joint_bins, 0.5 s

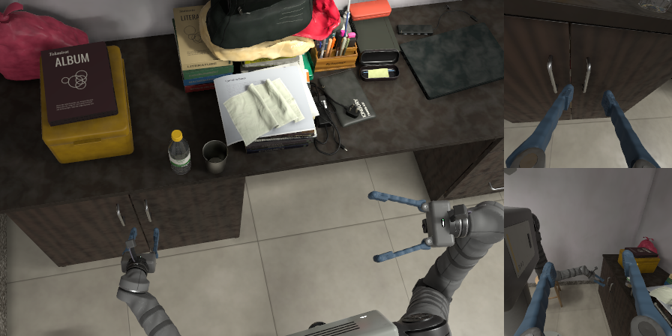R joints 20 26 42 138 -94 118 -65, 300 -227 1227, 20 98 -7, 96 -18 23, 124. L joints 5 -4 25 81 -150 50 -75, 602 311 650, 82 -20 -53, -23 -97 0, 55. Camera -16 195 2355, 41 -15 -90, -23 -97 5

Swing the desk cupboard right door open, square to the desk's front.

128 128 128 128 128 128 128 255 165 136 126 56 159 94 102 88
